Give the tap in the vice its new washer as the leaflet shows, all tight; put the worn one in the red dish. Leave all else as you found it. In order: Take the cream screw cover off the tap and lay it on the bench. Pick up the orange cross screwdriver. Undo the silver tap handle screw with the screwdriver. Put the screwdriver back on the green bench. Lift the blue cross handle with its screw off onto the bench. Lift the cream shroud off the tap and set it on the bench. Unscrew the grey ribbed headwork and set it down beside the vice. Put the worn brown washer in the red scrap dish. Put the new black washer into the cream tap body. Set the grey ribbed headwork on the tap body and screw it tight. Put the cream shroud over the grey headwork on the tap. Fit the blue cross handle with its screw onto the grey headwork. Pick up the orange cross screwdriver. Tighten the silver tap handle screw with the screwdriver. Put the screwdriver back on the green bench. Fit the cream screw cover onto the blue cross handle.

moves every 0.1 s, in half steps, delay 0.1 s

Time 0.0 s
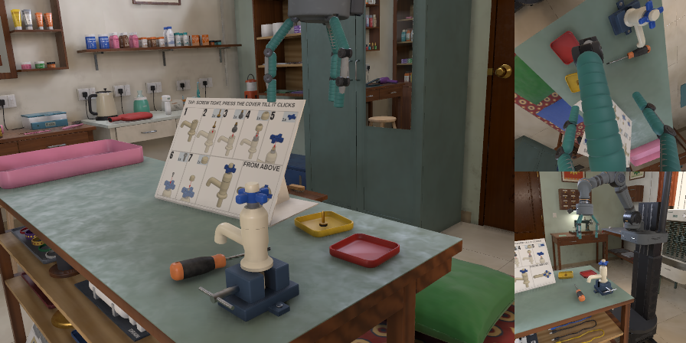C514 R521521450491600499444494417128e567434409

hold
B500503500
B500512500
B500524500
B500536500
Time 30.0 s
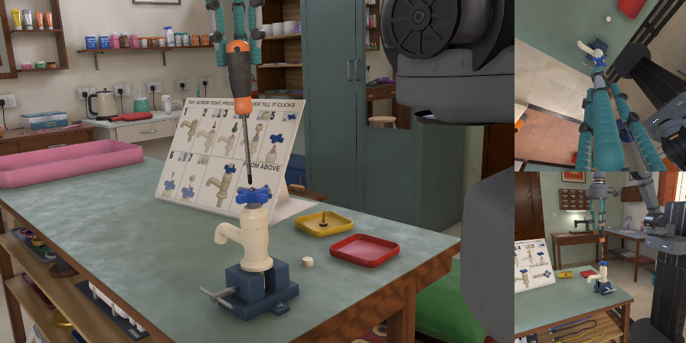C514 R493500421500600500594500535038e525430372

R521498492502616499500
R521498488502618499500
R520500483500618500500
R515500480500618500500
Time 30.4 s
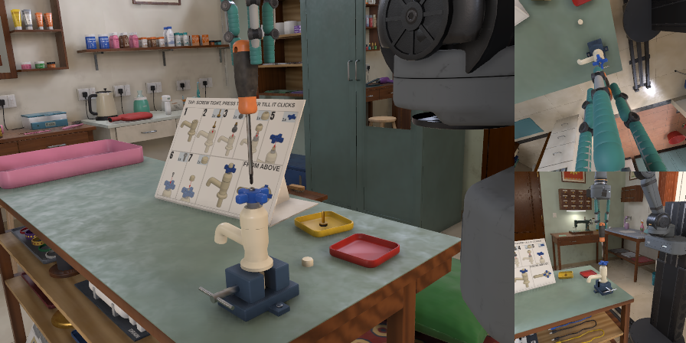C514 R498500419500600500586500450038e526429368

R511500477500618497500
R505500477500618497500
R500500476502618499500
R495500476500618500500
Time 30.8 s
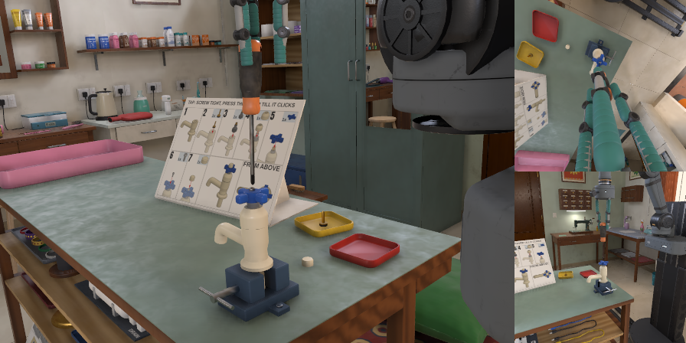C514 R500500414500600500516500401038e526429362

R489500478500618500500
R486500480500610500500
R489500488499568498500
hold
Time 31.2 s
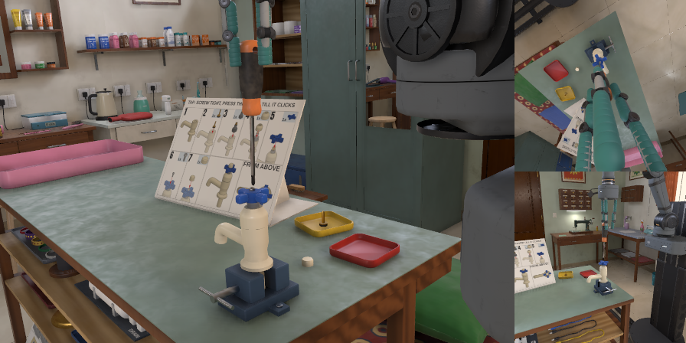C514 R498500410500600500439500421038e524429357

hold
R501500502501500502500
hold
hold
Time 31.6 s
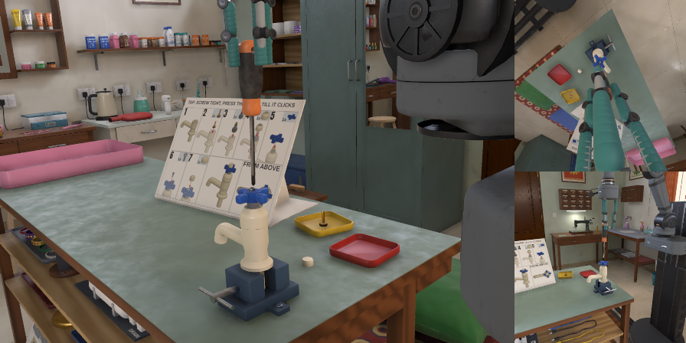C514 R497500410500600500435500424038e524429357

R497502500
R496506501
R497510500
R500510500500492500500
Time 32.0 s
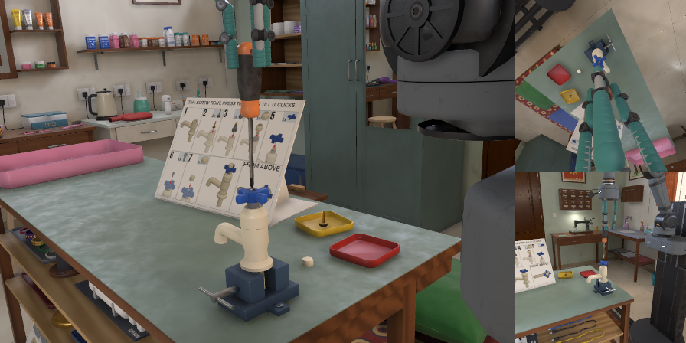C514 R497501410500600500435500424038e524430357

R506508505500452500500e498506504
R512506513498408501500
R512506521498386501500
R507506524500382500500
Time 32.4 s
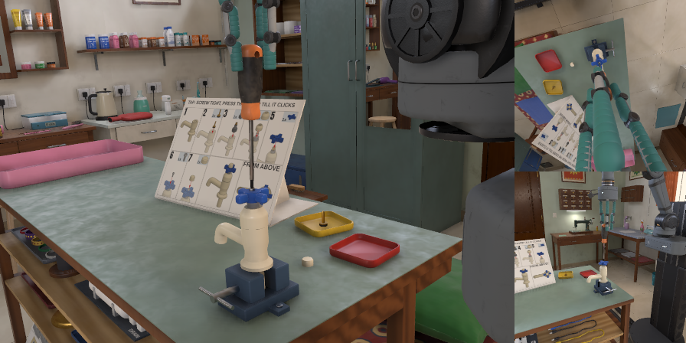C514 R499502411500600500476500403038e524430358

R502506523500380500500
R497506524500380500500
R492506523500380500500
R488506521500380500500
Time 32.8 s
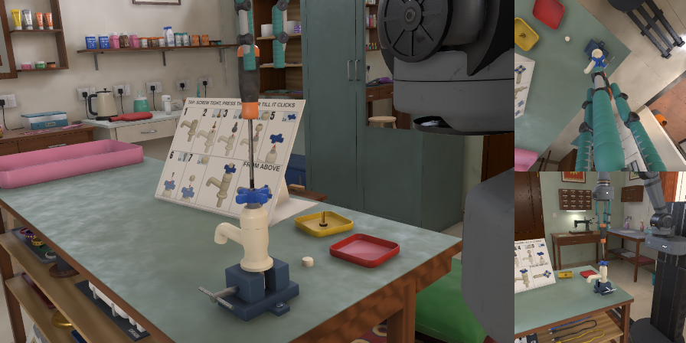C514 R499502417500600500560500420038e525430363

R484506519500380500500
R480506514500382500500
R478506511500382500500
R477506506500380503500
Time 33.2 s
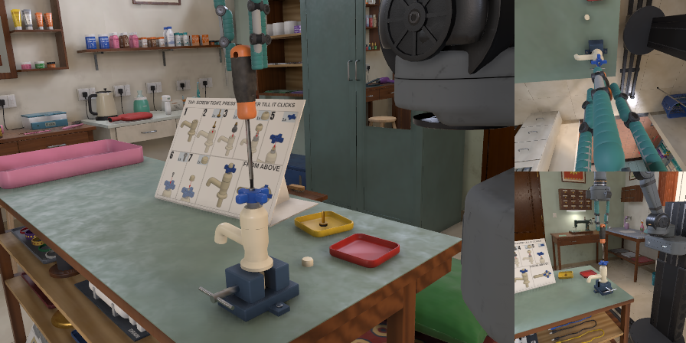C514 R495502420501600500600499496038e525430369

R478506501500380503500
R477506495501382502500e494500502
R477506489500380500500e493498497
R480506485500380500500
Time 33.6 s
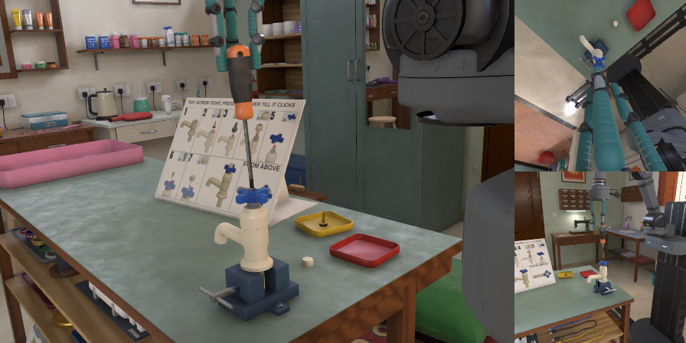C514 R491502419500600500566500575038e524430371

R486506483498380501500
R492506481498380501500
R498506480498382501500
R499506478498382501500
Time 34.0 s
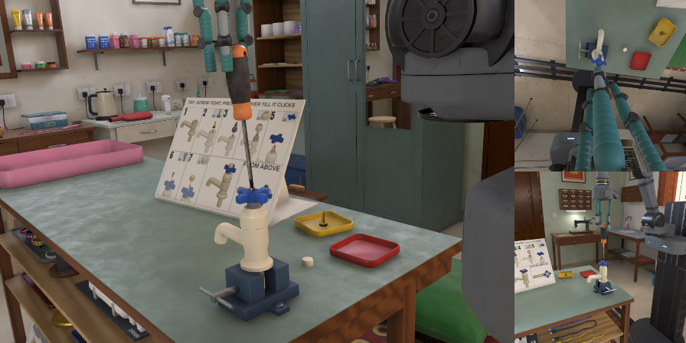C514 R488502415500600501483499599038e525429370

R505506479498380501500
R509504481497388500500
R507498490498430501500
R502492499500482500500
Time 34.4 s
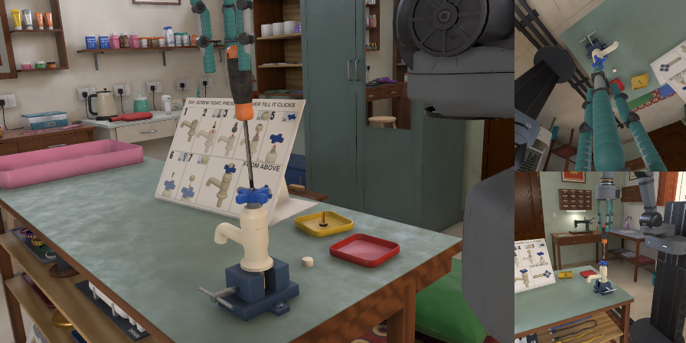C514 R489502410500600500417500555038e530427369

R494488509500544500500
R490490517500592500500
R491496521500614500500e472510505
R497500524502618499500
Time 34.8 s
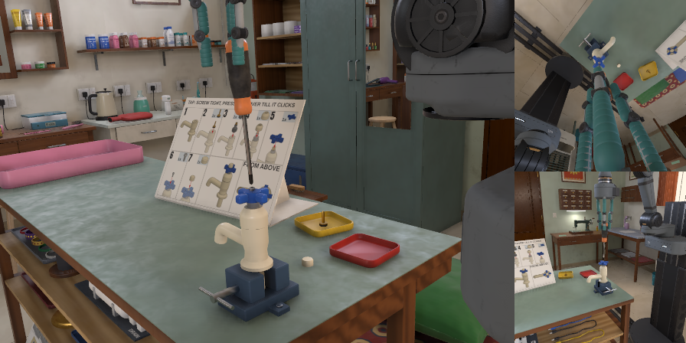C514 R488500413500600500446500584038e529428370

R503500522502618499500
R508498521503618500500
R512500521503618500500
R516500518502618499500
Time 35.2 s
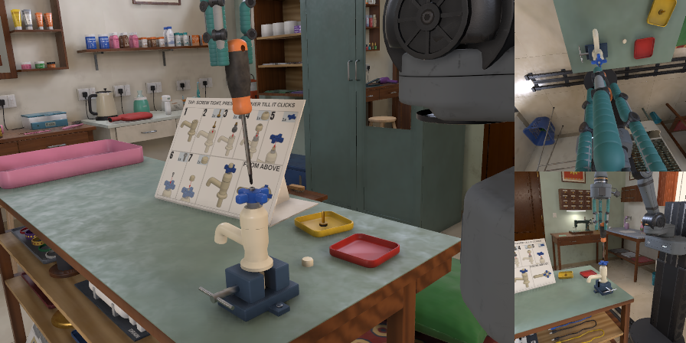C514 R489500418500600500532500595038e525429371

R519500513500616500500
R521500509502616499500
R524500503502618499500
R524500495502616499500
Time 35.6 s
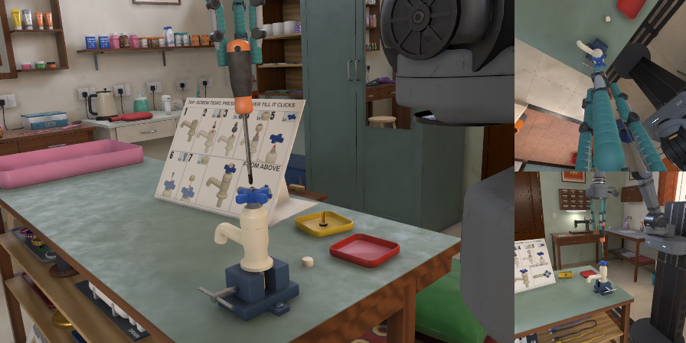C514 R493500421500600500594500535038e525430371

R523500491502616499500
R521500488502618499500
R516500484500618500500e497502475
R513498481500618500500
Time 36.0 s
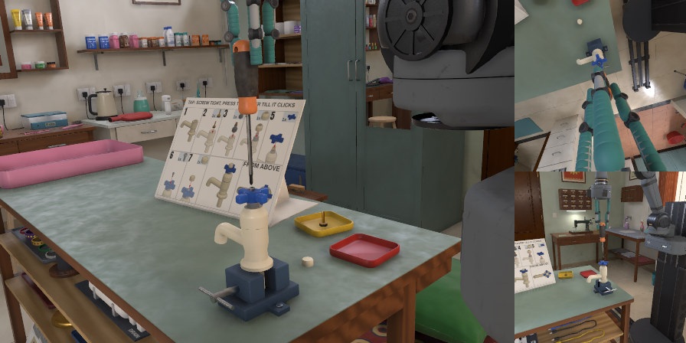C514 R498500419500600500587500450038e526429367

R508498477500618497500
R503500476500618497500
R498500477502618499500
R494500477502618499500
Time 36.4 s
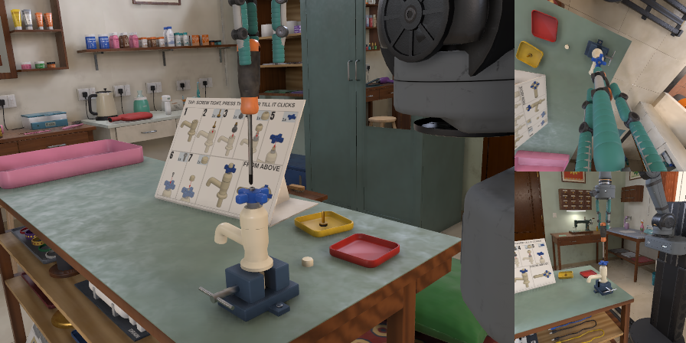C514 R499500414500600500516500401038e525430361

R488500479500616500500
R486500483500608500500
R491500491500570500500
hold
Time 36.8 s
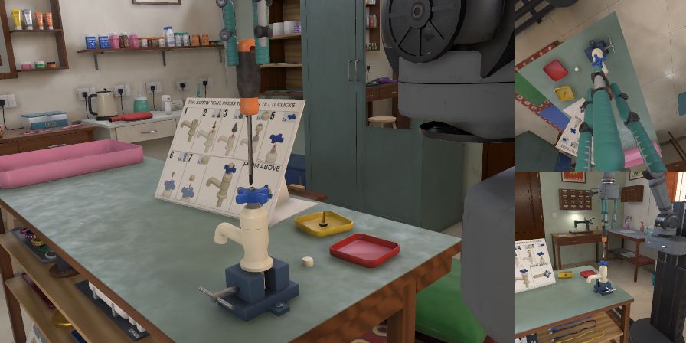C514 R497500410500600500439500421038e523430357

R500500500
R500500500500500500500
hold
hold
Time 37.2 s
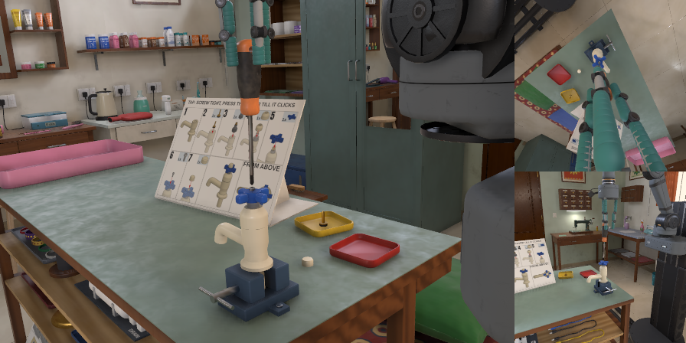C514 R497500410500600500435500424038e523430357

R500502500
R500506500
R500510500
R500512500500494500500
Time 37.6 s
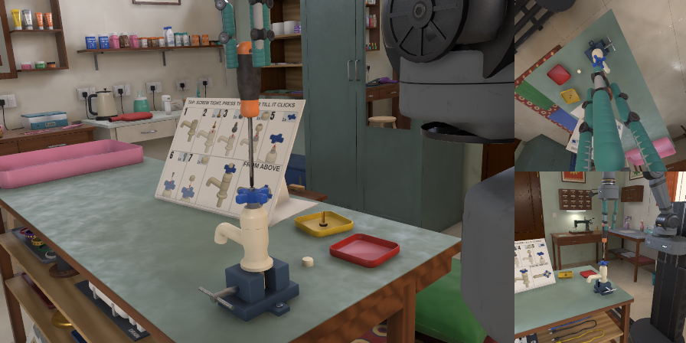C514 R497501410500600500435500424038e523430357

R507508507500452500500
R513506515498406501500
R512506521498386501500
R509506523498380501500
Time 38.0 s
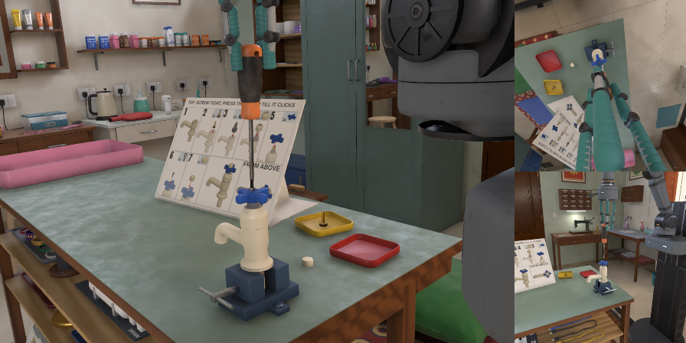C514 R499502411500600500476500403038e524430358

R503506525500380500500
R497506524500380500500e496504522
R492506523500380500500
R488506521500380500500
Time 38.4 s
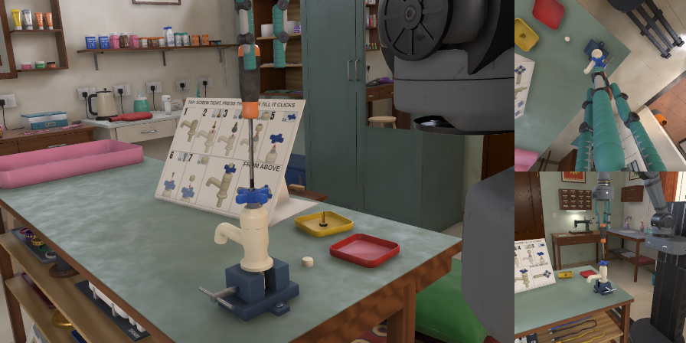C514 R499502417500600499560500420038e525430363

R484506519500382500500
R482506516498382501500
R478506511500380503500
R476506505501380502500
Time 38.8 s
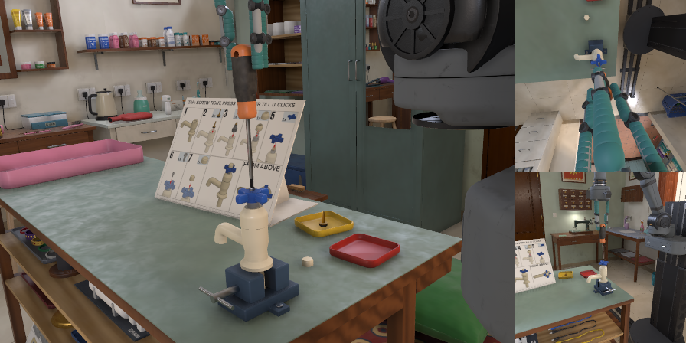C514 R496502420500600500600500496038e524430368

R476506500501380502500
R475506496498380501500
R477506492498380501500
R481506487500382503500
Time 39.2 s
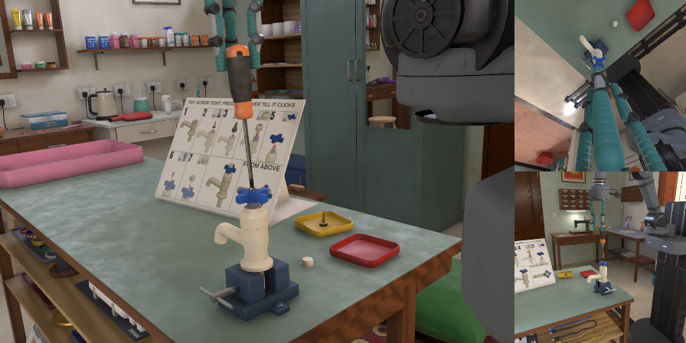C514 R490502419501600500566500575038e524430371

R486506480500380503500e505496489
R489506478498380501500
R494506477498380501500
R499506478498380501500
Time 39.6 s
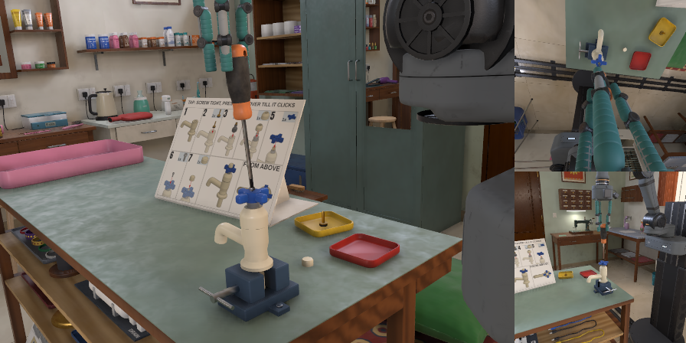C514 R488502415500600501483499599038e525429370

R507506478498380501500
R509504481498388501500
R506498491497430500500
R500492500497482500500
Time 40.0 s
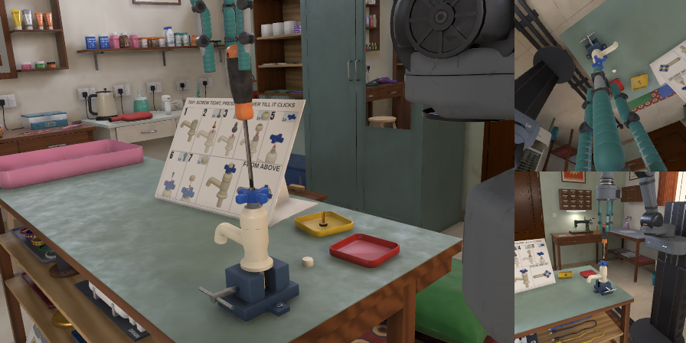C514 R489502410500600501416499555038e529427367

R494490509500544500500
R492490516502592499500
R492494520502614499500
R497500524502618499500
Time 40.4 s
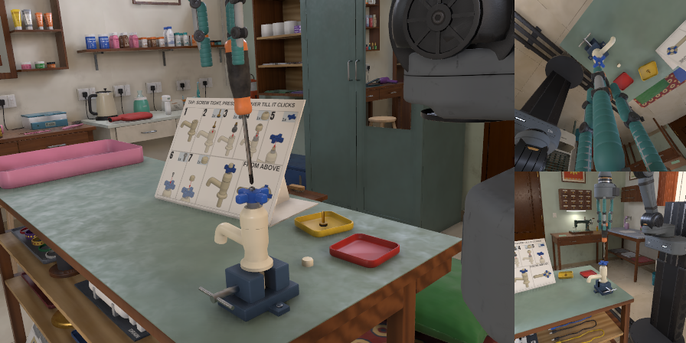C514 R488500413500600500446500584038e528428369

R504502527501618502500
R509498523501618502500e487508502
R514498520502618499500
R516500516502618499500
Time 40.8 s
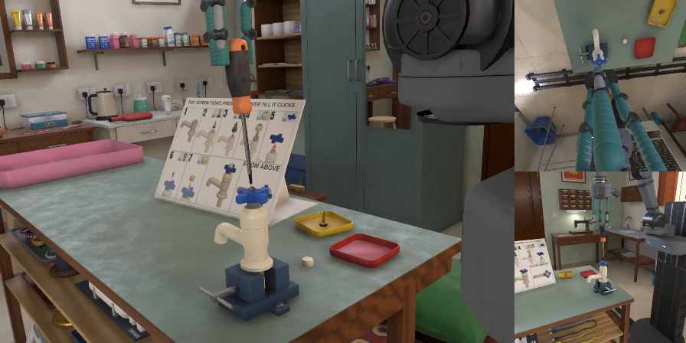C514 R489500418499600499532501595038e524430371

R518502512502618499500
R523500508502616499500
R524498503502616499500
R523498498502618499500
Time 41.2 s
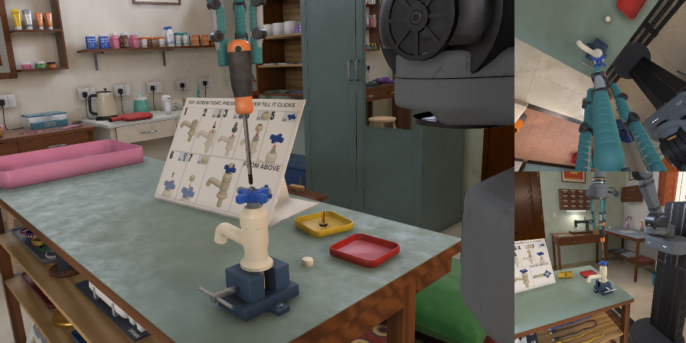C514 R493500420500600500593500536038e524431370

R521500492502618499500
R521500488502616499500
R517500483500618500500
R514500478499618498500
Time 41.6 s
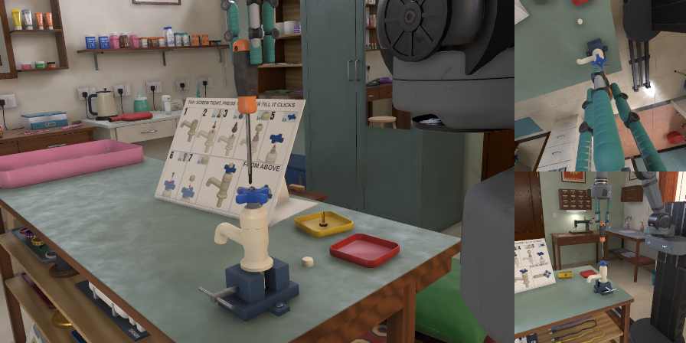C514 R498500419500600501587501450038e525430366

R508500477499618498500
R503500476502618499500
R498500477502618499500
R494500477500618497500
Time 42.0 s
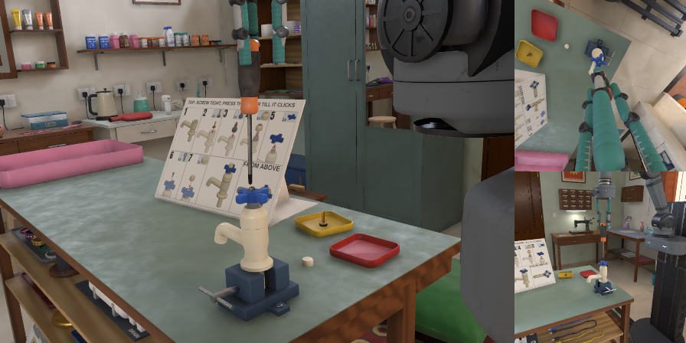C514 R499500414500600500516500401038e525430361

R488500479499618498500
R484500484500610500500e487510485
R490500490500570500500
hold
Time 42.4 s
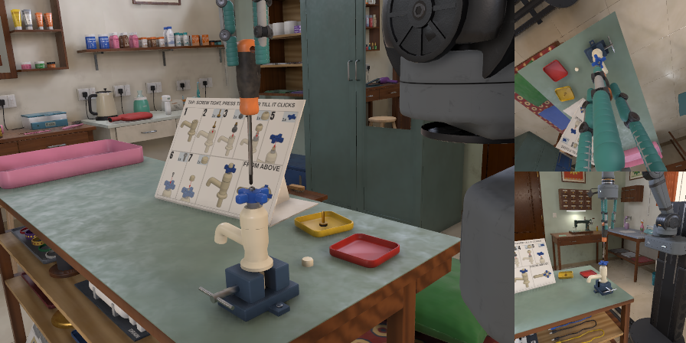C514 R497500410500600500439500421038e523431357

hold
R500500503500500500500
hold
hold
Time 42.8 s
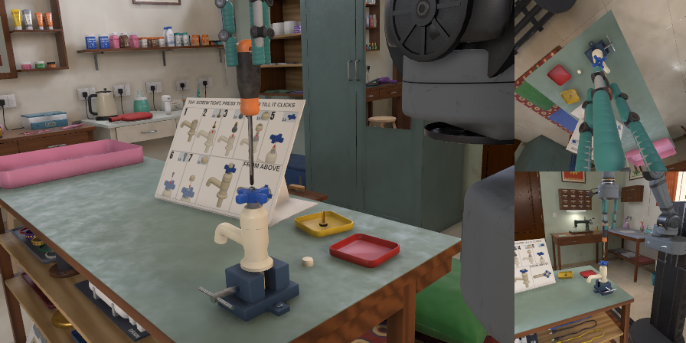C514 R497500410500600499435500424038e523431357

R500502500
R501506502
R500508500
R500510500501492502500
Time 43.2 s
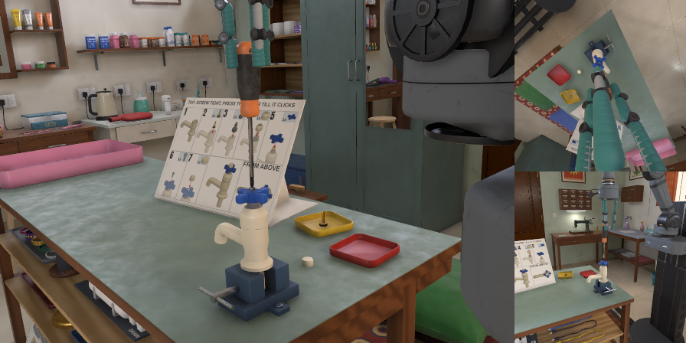C514 R497501410500600500435500424038e522431357

R507508507501452502500
R513506515500408500500
R513506522497386500500
R510506525498380501500
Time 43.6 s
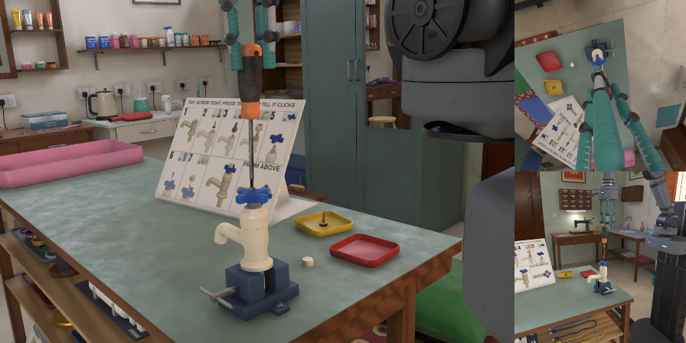C514 R499502411500600500476500403038e523431358

R505506524500380500500
R497506524502380499500
R493506525500380500500
R490506524500382500500
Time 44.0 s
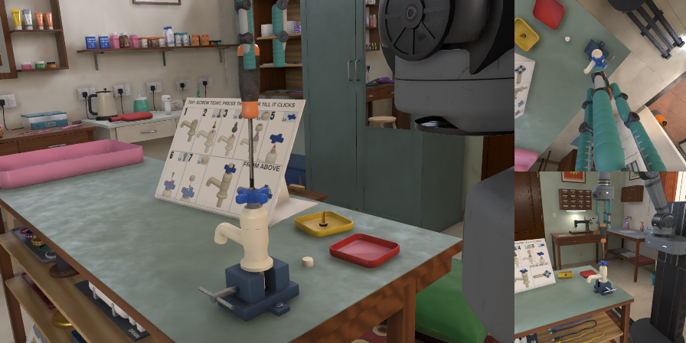C514 R499501416500600500561500420038e524430363

R486506522500382500500
R481506518501380502500
R478506513501382502500e493506515
R476504507501380502500e491504511
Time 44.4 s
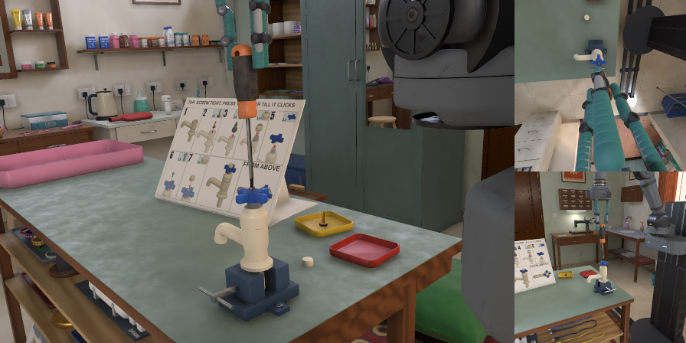C514 R496502420500600499600500497038e524430369

R474504501501380502500
R475504496501380502500
R477504492500382503500
R481504487500382503500
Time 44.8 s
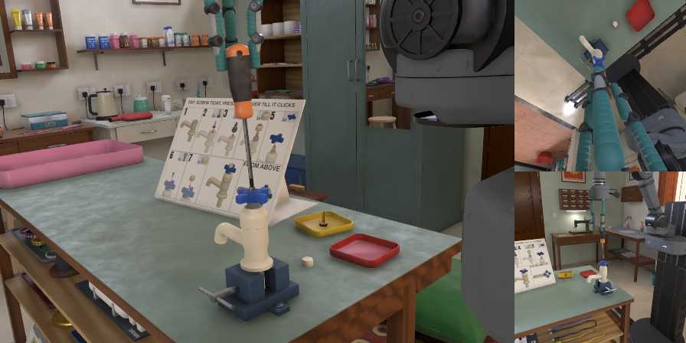C514 R490502420501600500566500575038e523431371

R484504482500380503500
R488504479500380503500
R494504477498380501500
R499504478498382501500
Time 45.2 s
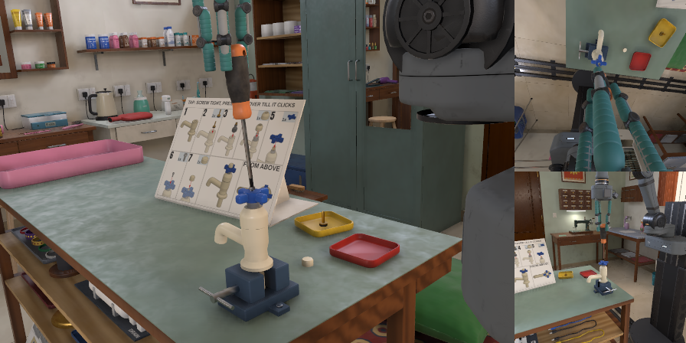C514 R487502415500600500483500598038e524429370

R505504479498382501500e517492486
R509504481498388501500
R506498488500428500500
R502492499500482500500
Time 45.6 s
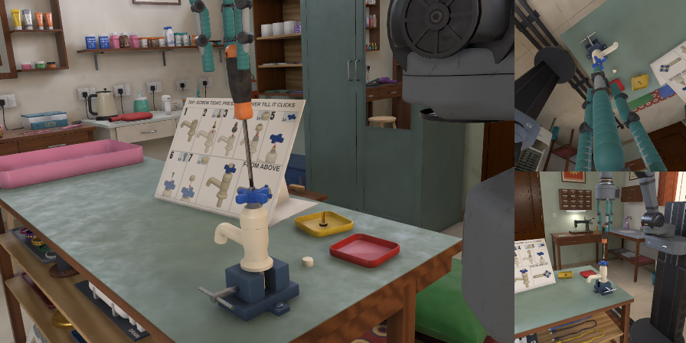C514 R489501411500600500416500555038e528427367

R495488511500544500500
R491490519500594500500
R492496523502614499500
R496500525502618499500
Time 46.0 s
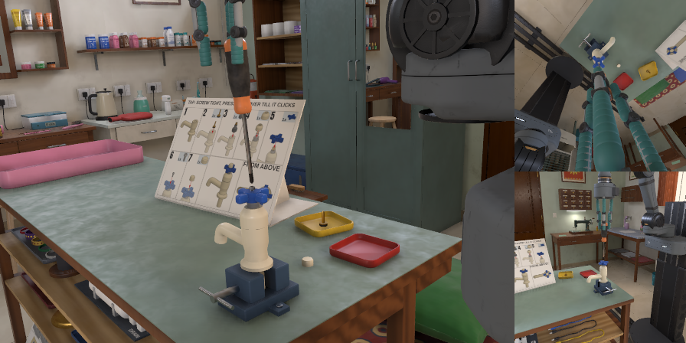C514 R488499413500600500447500585038e527428369

R505500524502618499500
R509498523503618500500
R514498520503618500500
R519500516500618500500
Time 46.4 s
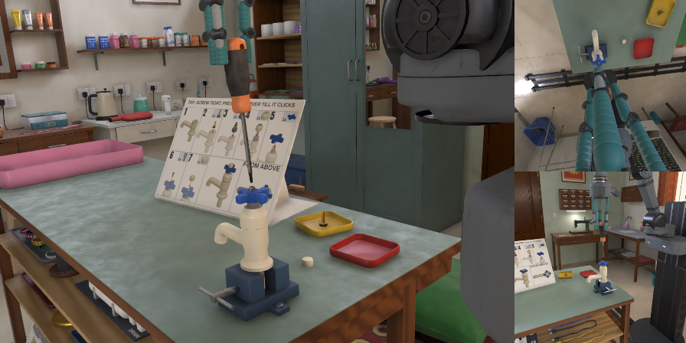C514 R489499418500600500532500595038e524430371

R521500512500616500500
R524500510502616499500e496504491
R524500503502616499500
R524500495502618499500
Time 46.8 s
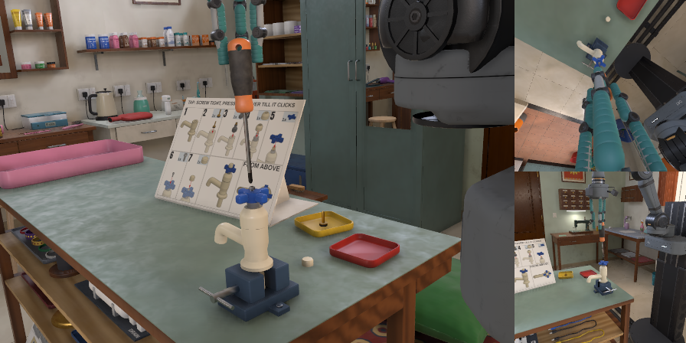C514 R494500421500600499594501535038e523431371

R523500491502616499500
R521500488502618499500
R516500481500618497500
R512500479500618497500
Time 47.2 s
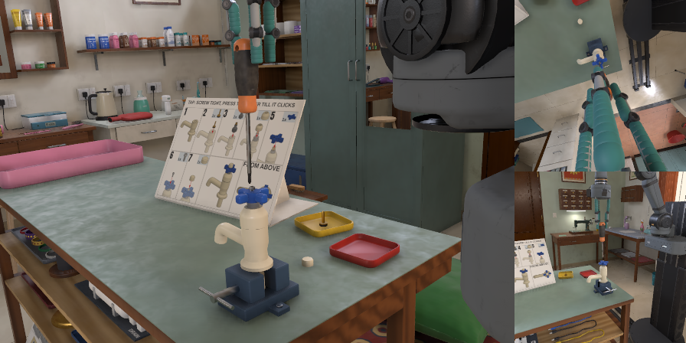C514 R498500419500600500587501450038e524430366

R508500477502618499500
R504498475500618500500
R497498475500616500500
R491500477500618500500
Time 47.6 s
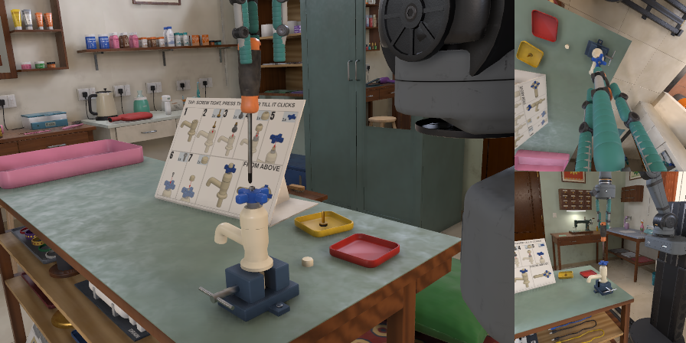C514 R500499414500600500516500401038e525430361

R486502480499618498500
R486500483499608498500
R490500490500568500500
R498500497500526500500
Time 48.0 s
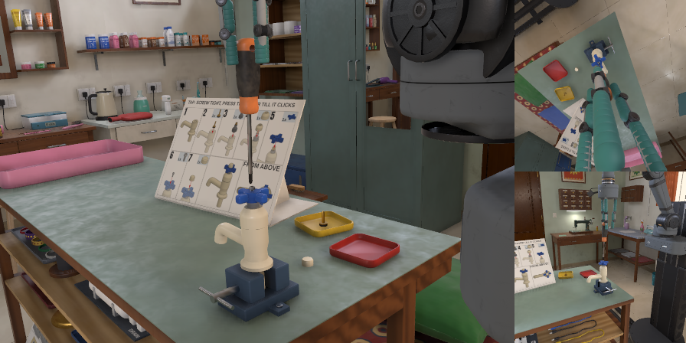C514 R497500410500600500439500421038e523431357

hold
hold
R500504500e498506497
R502508496
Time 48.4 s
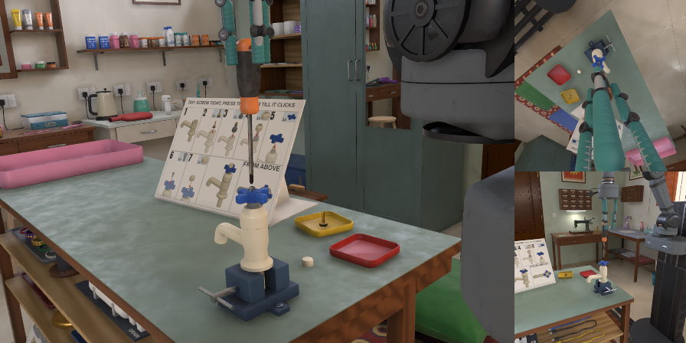C514 R497500410500600499435500424038e523431357

R502510496
R503510500502492499500
R509508509500452500500
R516506516500406500500
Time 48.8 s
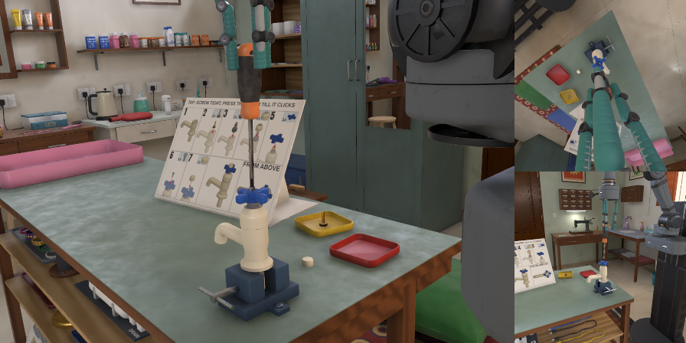C514 R497501409500600500441500420038e523432356

R515506521500386500500
R510506525499382498500
R504506527500380500500
R500506527500380500500
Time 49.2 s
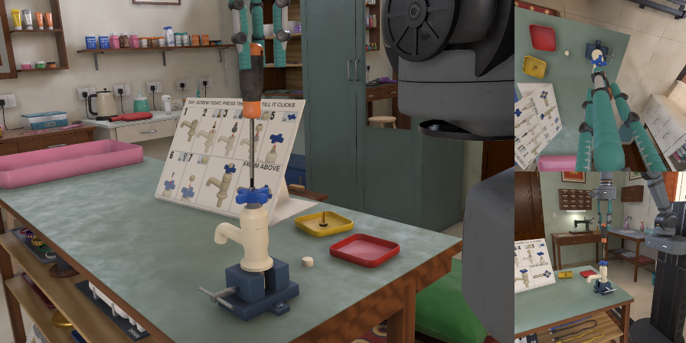C514 R500501414500600500520500402038e524430360

R494506526500382500500
R489506525500382500500
R483506522500380500500e492506520
R480506517500380500500e490506517
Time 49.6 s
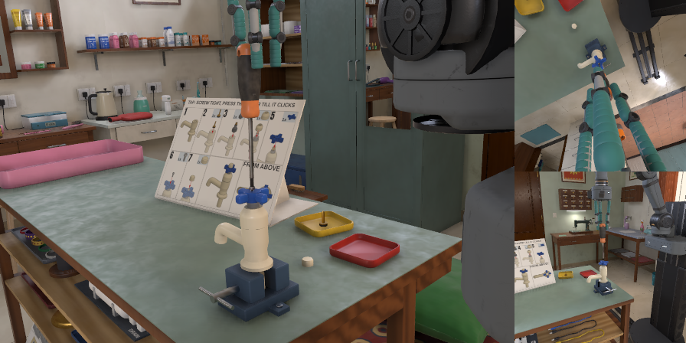C514 R498501419500600499589500454038e524431366

R478506511501380502500e493504515
R475506506501380502500
R474506501500380500500
R475506496500382500500
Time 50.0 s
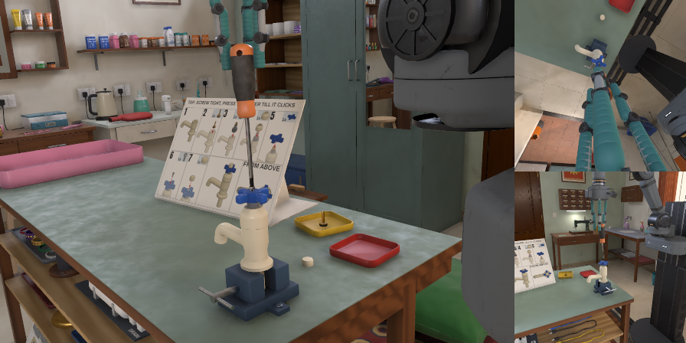C514 R493501421500600500592500540038e523432370

R477506492500380500500
R481506487500380500500
R484506482500380500500
R489506478498380501500
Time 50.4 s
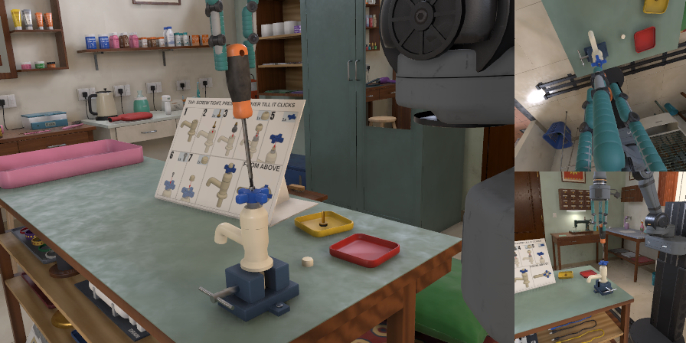C514 R489501418500600500527500596038e522431370

R494506477498380501500
R499506478499380498500
R505506477499380498500e514490485
R510504480500390500500e518490484
